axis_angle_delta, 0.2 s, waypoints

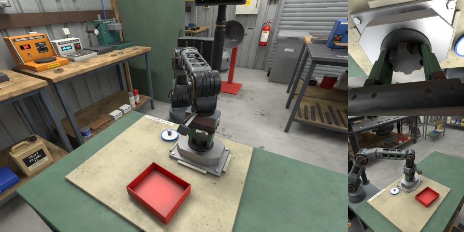R 457 298 87, 0 0 -100, 5 -100 0, 51. Base. Camera 873 452 454, -72 -44 -54, -51 86 -3

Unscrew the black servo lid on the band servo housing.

position: 0.0 0.0 -0.1; rotation: 0.00 0.00 1.00 16.5; gripper: 6.5
base: 0.0 0.0 0.0
